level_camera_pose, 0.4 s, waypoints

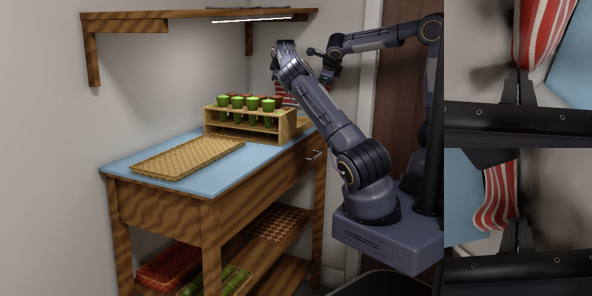R 398 276 1677, 0 70 72, 41 -65 63, 2. L 236 276 1779, 3 63 78, -39 72 -57, 2. Base. Camera 412, -1 30 95, 100 2 0
R600569669500570572541435563002 L559569695503563578461572443002 B500500500

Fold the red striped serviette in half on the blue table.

R598569669522579557543440567000 L558570694516562577465576445000
